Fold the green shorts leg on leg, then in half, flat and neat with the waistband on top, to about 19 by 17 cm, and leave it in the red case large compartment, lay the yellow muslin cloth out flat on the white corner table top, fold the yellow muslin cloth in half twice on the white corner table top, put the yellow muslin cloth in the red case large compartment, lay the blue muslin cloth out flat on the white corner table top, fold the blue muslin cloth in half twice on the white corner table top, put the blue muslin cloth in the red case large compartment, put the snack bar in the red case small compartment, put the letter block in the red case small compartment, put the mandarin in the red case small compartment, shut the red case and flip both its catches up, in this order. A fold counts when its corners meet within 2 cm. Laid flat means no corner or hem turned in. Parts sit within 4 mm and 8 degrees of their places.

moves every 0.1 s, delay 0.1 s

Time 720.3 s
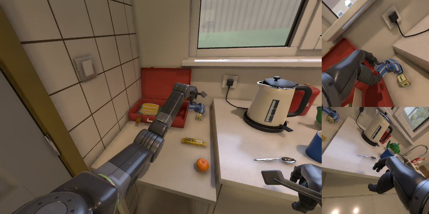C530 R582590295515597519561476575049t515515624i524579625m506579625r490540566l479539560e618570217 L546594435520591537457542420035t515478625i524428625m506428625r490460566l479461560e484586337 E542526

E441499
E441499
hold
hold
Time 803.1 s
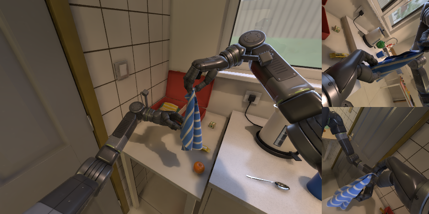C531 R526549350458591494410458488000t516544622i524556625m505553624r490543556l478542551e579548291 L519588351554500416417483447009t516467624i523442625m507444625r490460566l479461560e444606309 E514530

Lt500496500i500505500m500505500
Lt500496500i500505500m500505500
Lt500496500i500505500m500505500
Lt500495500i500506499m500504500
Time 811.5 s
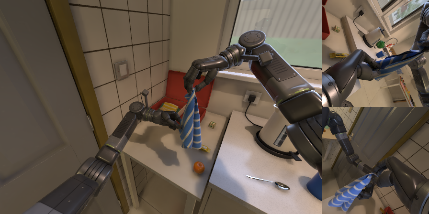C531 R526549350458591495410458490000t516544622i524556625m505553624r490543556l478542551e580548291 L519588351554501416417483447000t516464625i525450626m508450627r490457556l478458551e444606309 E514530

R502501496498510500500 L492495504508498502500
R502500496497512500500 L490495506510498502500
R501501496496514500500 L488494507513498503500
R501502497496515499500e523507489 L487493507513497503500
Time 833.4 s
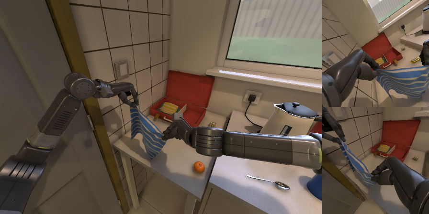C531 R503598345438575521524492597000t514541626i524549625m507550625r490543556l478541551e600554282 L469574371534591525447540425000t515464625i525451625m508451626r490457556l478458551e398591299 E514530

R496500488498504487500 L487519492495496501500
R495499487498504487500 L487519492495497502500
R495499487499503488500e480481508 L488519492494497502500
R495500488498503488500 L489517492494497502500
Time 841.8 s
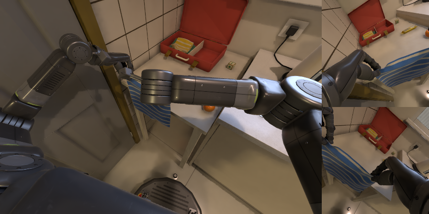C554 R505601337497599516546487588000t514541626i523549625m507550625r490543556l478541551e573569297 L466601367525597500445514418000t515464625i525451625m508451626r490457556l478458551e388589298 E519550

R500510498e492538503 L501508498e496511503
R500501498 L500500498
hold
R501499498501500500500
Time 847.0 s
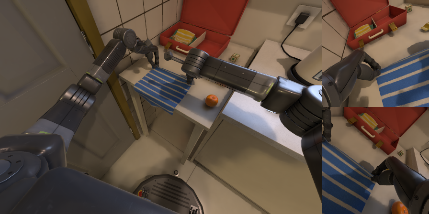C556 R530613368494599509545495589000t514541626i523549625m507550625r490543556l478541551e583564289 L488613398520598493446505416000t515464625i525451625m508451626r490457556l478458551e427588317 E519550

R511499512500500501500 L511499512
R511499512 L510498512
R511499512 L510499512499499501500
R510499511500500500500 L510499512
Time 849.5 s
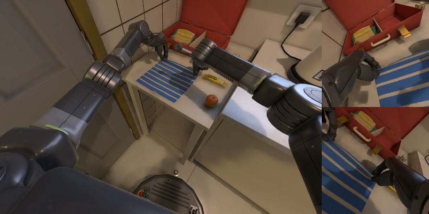C556 R539616383493599510544494590002t515539624i524554627m507557625r490541561l479540554e577565291 L498616416520598493446505416004t515463623i524443626m507445624r490459560l478460554e450574326 E519550

R504499502503500498500i499510498m500509501r500499505 L503497502503500498500i499492500r500501505
R504498503504500498500t500496500i499505499m500503500r500499503l500500502e499497500 L504497502504500497500t500503500m499497500
R504498505505500498500 L504498503504500497500i499502499r500500502
R505497506505500498500l500500502 L505498504505500497500r500500501
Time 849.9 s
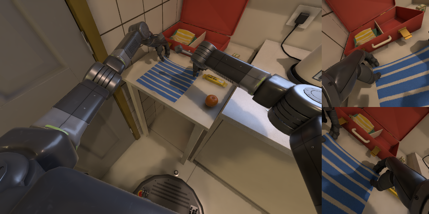C556 R540615385496599515544488589021t515529624i523564625m507565625r490540566l478539558e577565291 L500616418523597498447511416020t515471624i524435626m506436625r490460565l479461559e450574325 E519550

R506499506504500498500 L507499504505500497500
R506498507504500498500l501500501 L506498505504500498500
R506498507505500498500 L506498505504500498500
R506498506505500498500 L505497504504500497500
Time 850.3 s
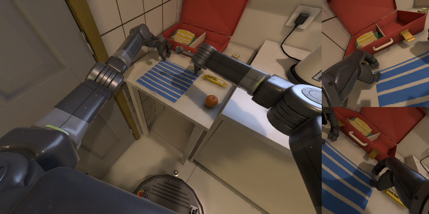C556 R542616389499598521543482588021t515529624i523565625m507565625r490540566l479539560e577565291 L502616421527596503447517417020t515471624i524436625m506436625r490460566l479461559e453574326 E519550

R507498505504500498500 L505497504504500497500
R507496505503500498500 L505496504503500498500
R505494505502500499500 L506493503502500499500
R504491504502500499500 L504491502502500499500
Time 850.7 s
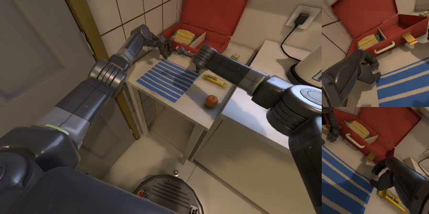C556 R545615392501597525543477587021t515529624i523565625m507565625r490540566l479539560e576566291 L504615424529595507447522418020t515471624i524436625m506436625r490460566l479461559e456571326 E519550

R503485502503500499500 L503485500503500499500
R501480500503500499500 L501481498503500499500
R499476497502500499500 L498476496502500499500
R498475494502500499500 L497474494502500499500
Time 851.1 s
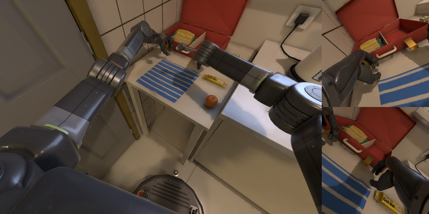C556 R545607393503596528542473587021t515529624i523565625m507565625r490540566l479539560e577563291 L504607424531594511448526419020t515471624i524436625m506436625r490460566l479461559e453572326 E519550

R499482495 L498482494501500499500
Re501494501 L499492496
hold
hold
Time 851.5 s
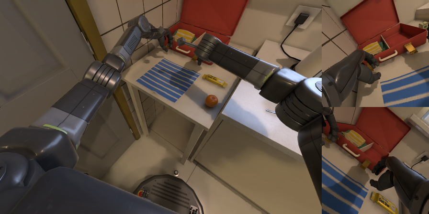C556 R545604392503596529542472586021t515529624i523565625m507565625r490540566l479539560e579560291 L504604423532594511448527419020t515471624i524436625m506436625r490460566l479461559e450574326 E519550

R500499498
hold
hold
L501498497
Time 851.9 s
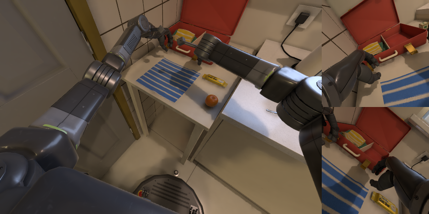C556 R544603392503596529542472586021t515529624i523565625m507565625r490540566l479539560e579560291 L504603423532594511448527419020t515471624i524436625m506436625r490460566l479461559e450574326 E519550

hold
hold
hold
R498498495t500494500i500506500m500506500 L497497494501500500500t500506500i500493500m500493500
R494497490501499500500t500488500i500512500m500511500 L493497489502500501500t500512500i500488500m500488500
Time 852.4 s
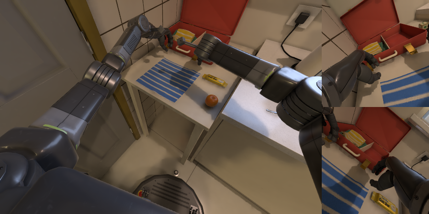C556 R544603391503596529542473586023t515528624i523566625m507566625r490540566l479539560e579560291 L504603422532594511448527419023t515472624i524434625m506434625r490460566l479461559e449575326 E519550

R490496485501498500500t500484500i500516500m500516500 L489497483t500514500i500486500m500486500
R488496482502497501500 L488496480502500502500e471517492
R486496479502497501500 L486496477503500502500e468516491
R485497477501497501500 L485496475503500502500e469516489
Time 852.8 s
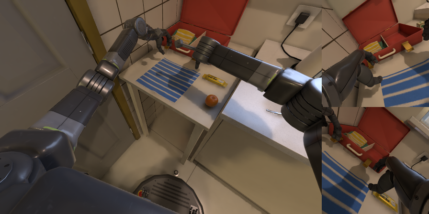C556 R540602386501595531540471587053t515513624i523581625m507581625r490540566l479539560e584560289 L500602417530594514448528420049t515485624i524421625m506421625r490460566l479461559e437583322 E519550

R484497477501496500500 L484497475503500502500
R485498477501496500500 L484498475503500502500
R486499477501496501500 L484498476502500502500
R485499476501497501500e506501497 L484498475502500502500
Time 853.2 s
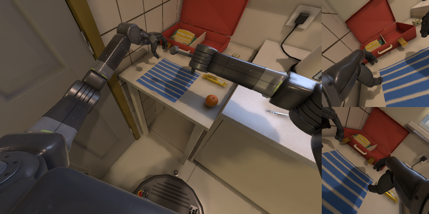C556 R534602377500594533536469588055t515512624i523582625m507582625r490540566l479539560e587561288 L493602407527594519447531421051t515486624i524420625m506420625r490460566l479461559e425589317 E519550

R485499476501497501500e505499498 L484498475502500502500
R484499476 L484500475502500502500
R484500475500498500500 L483500475501500502500
R484501474500498500500 L483501474501499502500
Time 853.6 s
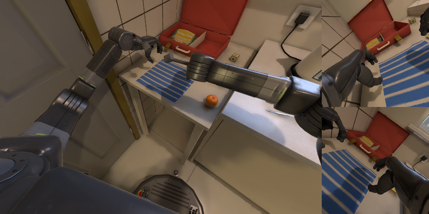C556 R528602368497594534533469589055t515512624i523582625m507582625r490540566l479539560e589562287 L486602398524595522447532422051t515486624i524420625m506420625r490460566l479461559e415592310 E519550

R485502473 L483502474
R484503472499499500500e498502500 L483503473501500502500
R484504472499498500500e497502501 L483503474501500502500
R484505473e496503501 L483504474
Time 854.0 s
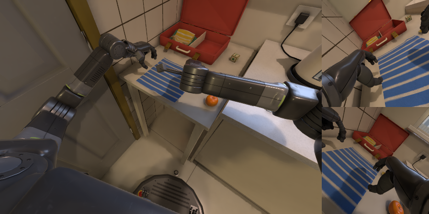C556 R521603357497594534531469590055t515512624i523582625m507582625r490540566l479539560e588563287 L479603387522595524447532422051t515486624i524420625m506420625r490460566l479461559e404593303 E519550

R485507474499498500500e496506501 L484506475501499501500
R485506476e494506502 L484506476501499501500
R487507477500498500500e494507502 L486507478501500502500
R488508479e494507501 L487508480501500502500
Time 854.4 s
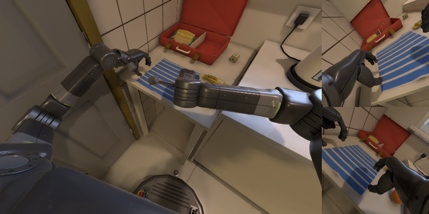C556 R515606347496594533528469591055t515512624i523582625m507582625r490540566l479539560e587566288 L473606378520595525447532422051t515486624i524420625m506420625r490460566l479461559e395593295 E519550

R488511481e493508501 L488510481
R489514483499499500500 L489513483
R491518487 L492518487500500501500
R495520492 L495520492
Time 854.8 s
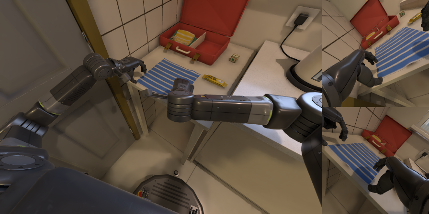C556 R510612340495594533527470591055t515512624i523582625m507582625r490540566l479539560e584570288 L468611371518595526447532422051t515486624i524420625m506420625r490460566l479461559e389592288 E519550

R498519495 L498519495
R500514497 L499514497
R500507499 L500507498
R500502499
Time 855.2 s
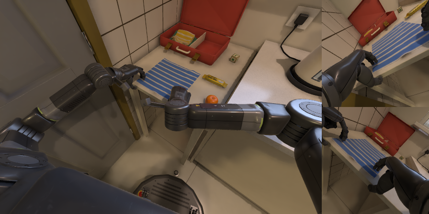C556 R510619339495595532527470592055t515512624i523582625m507582625r490540566l479539560e583574287 L467619370518595526446532422051t515486624i524420625m506420625r490460566l479461559e389593285 E519550

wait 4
L501499499
L501499500
hold
L501499500
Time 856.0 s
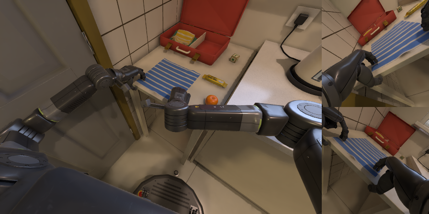C556 R509619339495595532527470592055t515512624i523582625m507582625r490540566l479539560e583574287 L467619370518595526446532422051t515486624i524420625m506420625r490460566l479461559e389594285 E519550

hold
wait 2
R501500499 L500499499
R501502499501500501500 L500501499
R501503499 L500502499
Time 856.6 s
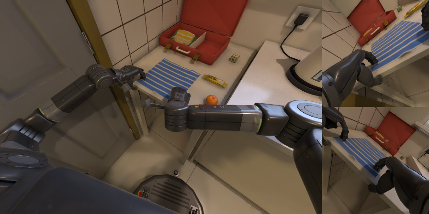C556 R509619339495594532527470591055t515512624i523582625m507582625r490540566l479539560e583574287 L467619370518595526446532422051t515486624i524420625m506420625r490460566l479461559e389594285 E519550

R500502498 L500502499
R500501498 L500501499
R500501498
Rt500501500i500498500m500497500 L501500499t500497500i500501500m500501500
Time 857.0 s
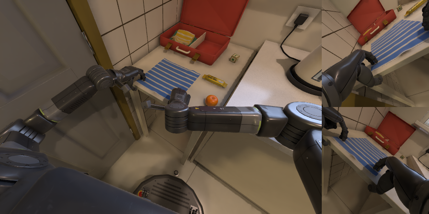C556 R509620339495594533527469591055t515512624i523582625m507583625r490540566l479539560e583575287 L467620370518595526446532422051t515486624i524420625m506420625r490460566l479461559e389594285 E519550

R500501499 L501500499t500493500i500503500m500503500r500500499l500499499
Rt500503500i500496500m500495500 L500500498500500499500t500497500m500504500r499500500l500499500
R499501498500500500500 L500501498501500499500t500496500m500503500r500500499
R499501497501500499500t500504500i500496500 L499501497502500499500t500499500i500502500m500502500r500500501l500500501
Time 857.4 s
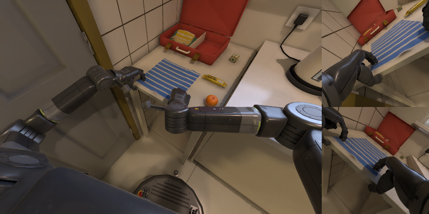C556 R509620339495594534527469591052t515514624i523579625m507583625r490540566l479539560e583575287 L467620370519595527447533422044t515482624i524423625m506421625r490460566l479460559e388594285 E519550

R498501497502500499500m500495500 L499500497502500499500t499500500i500501500m500501500
R498500497503500499500t500504500i500496500 L498500496502500498500t500496500i500503500m500503500r500500499l500500499
R498500496503500499500t500503500m500495500 L498500497502500498500t500499500i500502500m500502500r501500500l501500500
R498500496503500499500t500504500i500496500m500495500 L498499496503500498500t500497500i500505500m500505500r500500501
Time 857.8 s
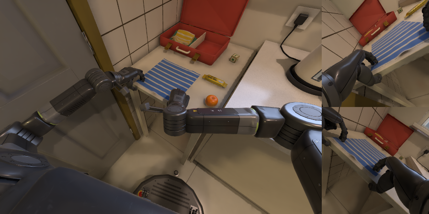C556 R508620338496593537527465590044t515518624i523574625m507579625r490540566l479539560e582576287 L466621369521593530448536423041t515479624i524424625m506422625r490460565l478460559e387594282 E519550

R498500497503500499500m500495500 L499499496503500498500i500505500r500500501
R498500497504500499500t500504500i500497500 L499499496503500498500t500497500i500505500m500505500
R498500497504500499500m500495500 L498500497504500498500t500497500i500504500m500505500
R498500497504500499500t500504500i500496500m499495500 L498500497504500497500t500497500i500505500m500505500
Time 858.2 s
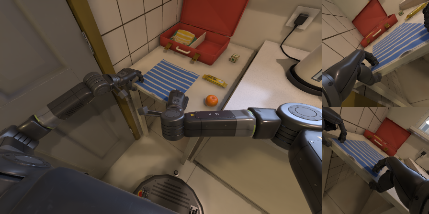C556 R508620337498591542526460588036t515522624i523571625m507576625r490540566l479539560e581577287 L465620368523591534449541425034t515477624i524429626m506426625r490460566l479461560e386595279 E519550

R498500497504500499500m499495500 L498500496504500497500t500497500m500505500
R498500496505500499500t500504500i500496500m500495500 L499500496505500497500t500497500i500505500m500505500
R498500496506500498500m500495500 L499500496505500497500t500497501m500505500
R498501496507500498500t500504500i500497500m500494500 L499500496505500496500t500497500i500504499m500506499
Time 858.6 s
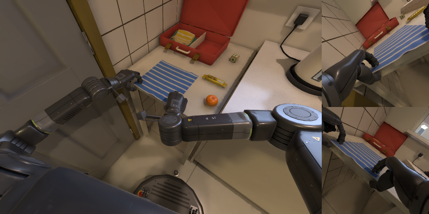C556 R507620337499588548526454585028t515526624i523566625m506572626r490540566l479539560e579578288 L465620367527587540450549428026t515473624i524433626m506431626r490460566l479461560e385596274 E519550

R498501497507500498500m500494499 L498501496506500496500t500499499m500502499
R497500497507500498500m500493499 L498501497507500495500t500494498i499505499m500504499r500500498l500500499
R497500496508500497500t500503499i500499500m500497499 L498501497508500495500t499499500i500501500m500502500r500500499l500501500
R498501497507500498500t500508498i500496499m500496498r500501498l500500498 L499500497506499495500t500499500m500501500
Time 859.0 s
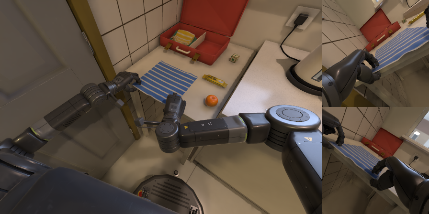C556 R506620336502583556524445580021t515529624i523564625m506567626r490540566l479539560e576580288 L464621367533582547454558433018t515469623i524437625m506435625r490460565l479461559e385599269 E519550

R500501498504500499500t499500500i501500500m500499500r500500501l500499500 Lt501493499i499504499m500504499r500500498l500500498
Rt500504499i500498499m500497499r500500499l500500499 L501499499501500499500t500501500i500501500m500501500r500500501l500499500
R501499500t501508498i499496499m500494499r500500497l500500498 Lt500496499i499503499m500504499r499500500l500499499
Rt501511497i499494499m499493498r500500497l501500497 Lt500492498i499505499m500505498r500500497l500500498
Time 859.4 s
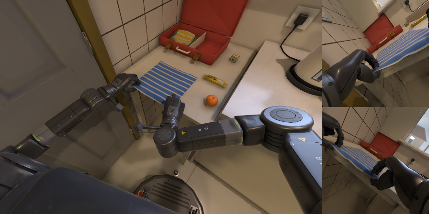C555 R509617333504579561524440577015t515534623i524562625m507566625r490540565l479539559e578577285 L468617365536578550455562436014t516467623i523438625m506436625r490460565l479461559e388598267 E519550

Rt501506498r500500497l501501497 Lr500500497l501500497
Rt500499500i500499500m500496499r500500497 Lt500495499m500504499r500500497
Rt499497501m500498500l500500498 Lt500500501m500502500r500500497l501499498
Rt499496501i500501500r500501498l500500498 Lt500503501i500501500l500500498
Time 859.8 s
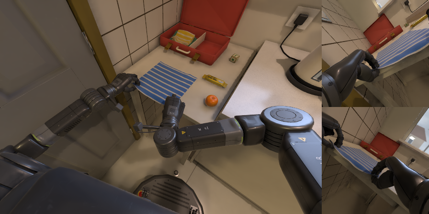C555 R509617334504579561524440576005t516540622i523558624m506563624r490540561l479540555e578577285 L468617365536578551455562436004t516460622i523441625m506439624r490460562l479460556e388598267 E519550

Rt499496501m500499500l500501499 Lt500503501r500499498l500500498
Rt500496501l500501500 Lt500503501m500501501l500499499
Rt500497501i501502500r499500501l500500501 Lt500503501i501501500m500500501r500499500
Ri501502501m500500501r499500502l500499502 Li501500500r500499501l500500502
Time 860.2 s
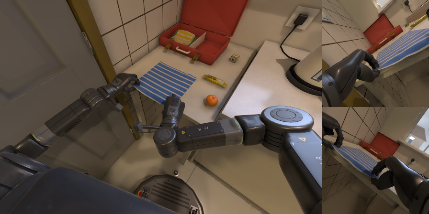C555 R509617334504579561524440576011t516535623i523559624m506563625r490541560l479540554e578577285 L467617365536578551455562436008t515464624i523441625m506439625r490459559l479459554e388598267 E519550

Rt500498501r500500503l500499502 Lr500500502
Rl500500502 Lt500501500r500500503l500501502
Rt500501500i499499500m500499500r500500502l501500502 Lt500499500i500501500m500501500l500501502
R501499500t500507498i499496499m500496499r500500501l501500501 L501500500t500493498i499504499m500504499l500500501
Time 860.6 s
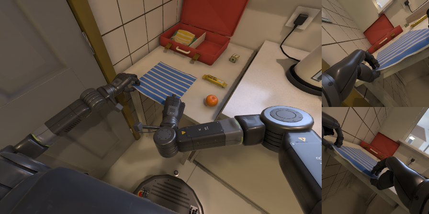C555 R509617334504579561524440576014t515533624i524561625m506563625r490541563l479540557e578577285 L467617365536578551455562436010t515465624i524441625m506439625r490459562l478460556e388598267 E519550

R500498499t501513496i499493498m500493498r500501498l500500498 L500498499t501487496i499507498m500507498r499499498l500499498
R500497499t501514496i499493498m500492497r500500497l500500498 L500497499t501487495i499507498m499508497l501499498
R500496499r500500497l501501498 L500496499t501490496i499507498r500500497l501499498
R501496499t500502499i500498499m500497499r500500497l501501498 L500497499r500499497l500499498
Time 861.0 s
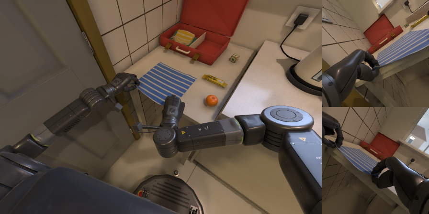C556 R505620335503580560523441577000t516543621i523557624m506558623r490541560l479540555e575580288 L463619366535578551456562435000t516457621i524443625m506443624r490458560l479459555e385600267 E519550

R501496500t500501500i500497499l500501498 L501497499
R501497500m500499500r500501497l500500498 Lr500499497l500500498
Rt500501500l500501498 L501498500m500505498l500500498
R501498499t500502500m500499500 Lt501492497r500499498
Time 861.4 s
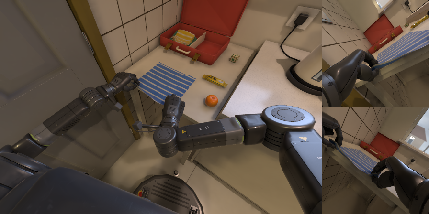C556 R505619335503580560523441577000t516542622i523556624m506557624r490542557l479541552e576580288 L463619366535578551456562435000t516457621i524443625m506444623r490457557l478459552e385600267 E519550

Rm500498500r499501499l500501499 Li499507497
Rt500503499i499497500
Rt500504498i499496499m499497499 Li498507498
Rt500505498
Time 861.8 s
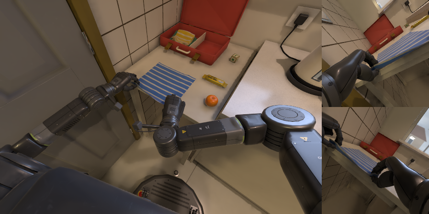C556 R505618335503580560523441577000t516542622i523555625m506556624r490543556l478542551e576580288 L463619366535578551456562435000t516457621i524444625m506444624r490457556l478458551e385600267 E519550

Ri500496499
Rt501506498 Lt501491497
Rm500497499 L500499499
Rt501507498i499495498 Li499507497m500505498
Li499508497
Rt501508497m500497499
hold
Rt501509497i498494498m500496498
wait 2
Rt501507498i499494498m500497499
